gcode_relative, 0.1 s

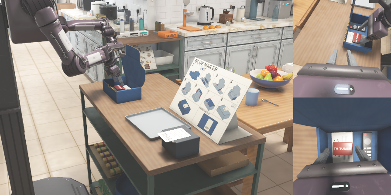R 509 49 928, 36 3 -93, 6 -100 -1, 86. L 582 202 1019, 12 -65 -75, -98 -19 0, 30. Base. Camera -98 -1612 1545, 40 84 -38, 90 -43 -1

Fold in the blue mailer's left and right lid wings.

T1 G91 G1 X-1.8 Y-10.1 Z15.2 A0.2 B-2.6 C2.7 S46.2
